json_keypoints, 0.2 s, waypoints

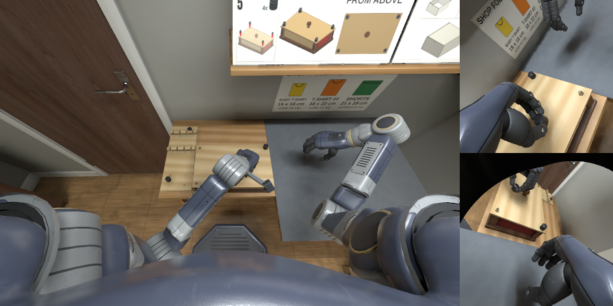R 416 -337 148, 0 0 -100, 38 92 0, 42, tips 15 18 124, 21 75 126, 4 76 126, -13 76 122, -27 78 110. L 357 -72 136, 0 0 -100, -86 51 0, 14, tips 16 -31 124, 23 -60 125, 6 -59 125, -10 -43 56, -22 -42 51. Base. Head 0 60. Camera 99 -2 724, 50 0 -87, 0 -100 0
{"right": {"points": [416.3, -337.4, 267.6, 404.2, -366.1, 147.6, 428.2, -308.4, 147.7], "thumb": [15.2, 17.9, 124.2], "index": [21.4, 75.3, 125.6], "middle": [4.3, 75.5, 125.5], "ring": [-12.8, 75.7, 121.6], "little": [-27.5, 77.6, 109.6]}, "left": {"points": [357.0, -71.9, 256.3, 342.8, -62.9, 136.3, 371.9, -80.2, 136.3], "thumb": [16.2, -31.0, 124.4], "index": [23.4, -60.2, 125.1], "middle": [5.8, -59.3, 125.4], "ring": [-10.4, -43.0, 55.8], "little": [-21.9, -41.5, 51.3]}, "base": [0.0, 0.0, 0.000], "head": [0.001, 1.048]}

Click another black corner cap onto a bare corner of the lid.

{"right": {"points": [416.3, -337.2, 267.7, 404.2, -365.9, 147.7, 428.2, -308.2, 147.7], "thumb": [15.3, 18.0, 124.2], "middle": [4.4, 75.5, 125.6], "ring": [-12.8, 75.4, 121.5], "little": [-27.4, 77.7, 109.6]}, "left": {"points": [350.2, -94.9, 253.7, 341.8, -89.8, 133.7, 358.8, -100.3, 133.8], "thumb": [17.0, -49.9, 118.4], "index": [22.7, -53.8, 123.0], "middle": [5.6, -48.1, 120.2], "ring": [-10.6, -43.4, 55.5], "little": [-21.2, -40.7, 52.2]}, "base": [0.0, -0.2, 0.000]}
